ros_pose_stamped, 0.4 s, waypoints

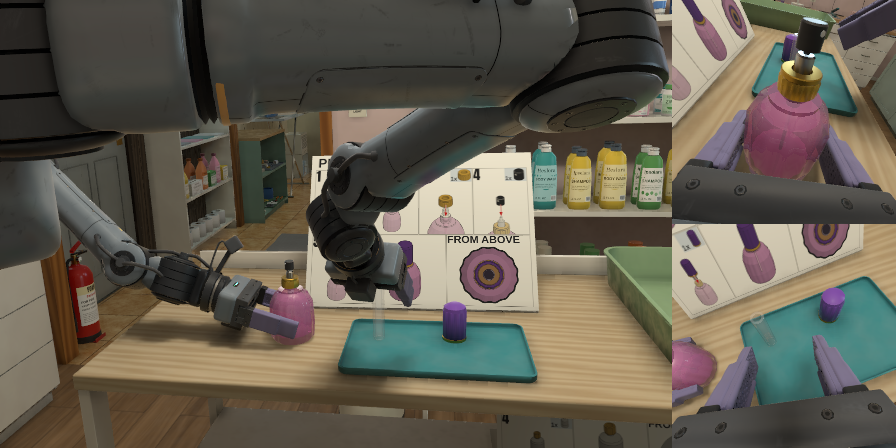R 540 -81 110, 69 27 -67, 37 -93 0, 62. L 510 86 35, 57 -76 -31, -80 -60 0, 75. Base. Camera -92 -607 420, 69 68 -24, 69 -72 -4
right_pose: {position: {x: 0.5398, y: -0.0806, z: 0.1100}, orientation: {x: -0.898, y: -0.171, z: -0.398, w: 0.076}}
right_gripper: {position: 0.0618}
left_pose: {position: {x: 0.5098, y: 0.0863, z: 0.0346}, orientation: {x: 0.724, y: -0.362, z: 0.526, w: 0.262}}
left_gripper: {position: 0.0749}
base: {forward: 0.0000, left: 0.0000, turn_left: 0.000}

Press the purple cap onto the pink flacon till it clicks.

right_pose: {position: {x: 0.6249, y: -0.1295, z: 0.0806}, orientation: {x: -0.907, y: -0.082, z: -0.410, w: 0.037}}
left_pose: {position: {x: 0.5101, y: 0.0862, z: 0.0346}, orientation: {x: 0.724, y: -0.362, z: 0.526, w: 0.261}}
left_gripper: {position: 0.0649}
base: {forward: 0.0001, left: 0.0003, turn_left: 0.000}
